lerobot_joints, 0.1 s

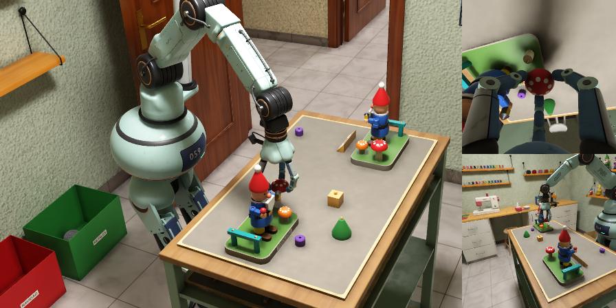R joints 21 36 88 3 50 -70, 517 -205 127, 1 0 -100, 69 72 1, 47, tips 0 -30 147, 28 16 147, -28 16 147. Torso joints 306. Base. Camera 1226 -1499 1126, -47 71 -52, 86 51 -9
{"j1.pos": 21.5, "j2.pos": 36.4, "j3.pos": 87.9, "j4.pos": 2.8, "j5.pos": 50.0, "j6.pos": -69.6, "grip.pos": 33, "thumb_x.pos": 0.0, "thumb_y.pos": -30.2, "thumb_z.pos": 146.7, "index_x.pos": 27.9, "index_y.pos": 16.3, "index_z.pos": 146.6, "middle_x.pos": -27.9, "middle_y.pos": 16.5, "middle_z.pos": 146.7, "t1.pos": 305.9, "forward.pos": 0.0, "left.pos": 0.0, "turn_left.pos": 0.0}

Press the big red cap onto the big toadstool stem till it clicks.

{"j1.pos": 23.7, "j2.pos": 35.5, "j3.pos": 93.1, "j4.pos": 2.7, "j5.pos": 46.1, "j6.pos": -75.5, "grip.pos": 23, "thumb_x.pos": 0.0, "thumb_y.pos": -25.4, "thumb_z.pos": 145.3, "index_x.pos": 21.1, "index_y.pos": 12.3, "index_z.pos": 144.6, "middle_x.pos": -20.5, "middle_y.pos": 12.4, "middle_z.pos": 144.7, "t1.pos": 305.9, "forward.pos": 0.0, "left.pos": -0.1, "turn_left.pos": 0.0}
